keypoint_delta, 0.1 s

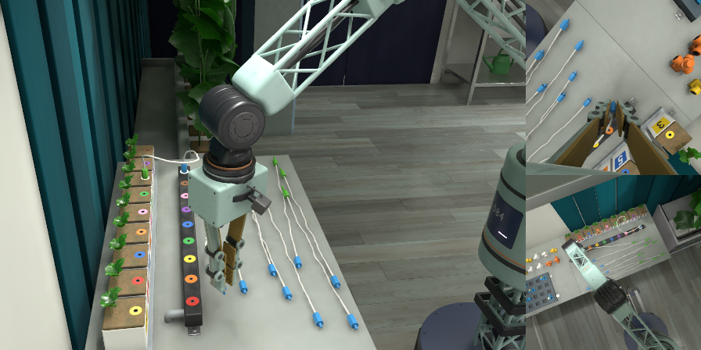R -52 657 767, -4 100 3, -70 -1 -72, 15. Base. Camera 1583, 2 49 87, 100 -4 0

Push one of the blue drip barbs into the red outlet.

R504501481442490525466490544
